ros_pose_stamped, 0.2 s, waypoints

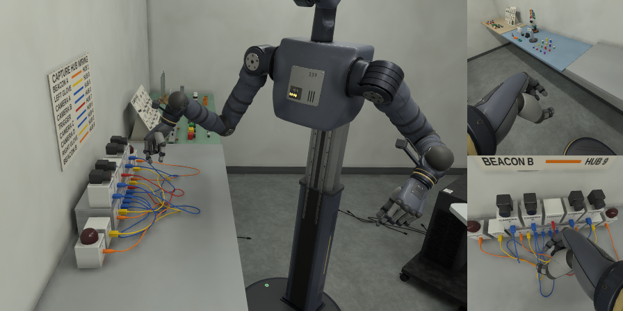R 455 -369 223, 29 42 -86, 30 -89 -34, 17, tips 15 24 124, 15 69 125, 7 43 74, -9 40 66, -21 39 59. L 264 370 242, 19 -49 -85, -93 -36 0, 17, tips 15 -24 124, 15 -69 126, 6 -43 74, -9 -40 66, -21 -39 60. Base. Camera 1180 630 776, -69 -60 -40, -67 74 5
right_pose: {position: {x: 0.4547, y: -0.3690, z: 0.2234}, orientation: {x: -0.957, y: -0.118, z: -0.176, w: 0.199}}
right_gripper: {position: 0.0172}
right_thumb: {thumb_x: 0.0150, thumb_y: 0.0241, thumb_z: 0.1243}
right_index: {index_x: 0.0149, index_y: 0.0694, index_z: 0.1253}
right_middle: {middle_x: 0.0066, middle_y: 0.0434, middle_z: 0.0743}
right_ring: {ring_x: -0.0094, ring_y: 0.0402, ring_z: 0.0658}
right_little: {little_x: -0.0215, little_y: 0.0391, little_z: 0.0594}
left_pose: {position: {x: 0.2642, y: 0.3700, z: 0.2415}, orientation: {x: 0.794, y: -0.544, z: 0.224, w: 0.152}}
left_gripper: {position: 0.0168}
left_thumb: {thumb_x: 0.0151, thumb_y: -0.0244, thumb_z: 0.1244}
left_index: {index_x: 0.0151, index_y: -0.0689, index_z: 0.1256}
left_middle: {middle_x: 0.0063, middle_y: -0.0435, middle_z: 0.0741}
left_ring: {ring_x: -0.0094, ring_y: -0.0398, ring_z: 0.0656}
left_little: {little_x: -0.0212, little_y: -0.0388, little_z: 0.0597}
base: {forward: 0.0000, left: 0.0000, turn_left: 0.000}

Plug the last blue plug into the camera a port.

right_pose: {position: {x: 0.4554, y: -0.3685, z: 0.2229}, orientation: {x: -0.957, y: -0.117, z: -0.175, w: 0.199}}
right_gripper: {position: 0.0168}
right_thumb: {thumb_x: 0.0152, thumb_y: 0.0241, thumb_z: 0.1243}
right_index: {index_x: 0.0148, index_y: 0.0695, index_z: 0.1253}
right_middle: {middle_x: 0.0065, middle_y: 0.0435, middle_z: 0.0736}
right_ring: {ring_x: -0.0095, ring_y: 0.0400, ring_z: 0.0654}
right_little: {little_x: -0.0212, little_y: 0.0383, little_z: 0.0588}
left_pose: {position: {x: 0.2652, y: 0.3706, z: 0.2410}, orientation: {x: 0.794, y: -0.544, z: 0.224, w: 0.152}}
left_gripper: {position: 0.0170}
left_thumb: {thumb_x: 0.0154, thumb_y: -0.0241, thumb_z: 0.1244}
left_index: {index_x: 0.0150, index_y: -0.0690, index_z: 0.1256}
left_middle: {middle_x: 0.0063, middle_y: -0.0434, middle_z: 0.0742}
left_ring: {ring_x: -0.0095, ring_y: -0.0398, ring_z: 0.0657}
left_little: {little_x: -0.0209, little_y: -0.0389, little_z: 0.0592}
base: {forward: -0.0002, left: 0.0000, turn_left: 0.000}
